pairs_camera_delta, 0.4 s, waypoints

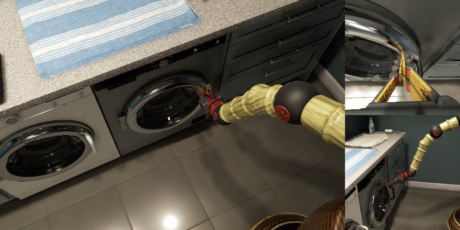R 122 -111 1415, -27 -40 88, 90 -43 8, 0. Camera 1766, -1 -48 -88

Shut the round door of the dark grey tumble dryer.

position x=-10 y=-24 z=+9 rotation rx=+0.1 ry=-0.1 rz=+0.0 grip=+1
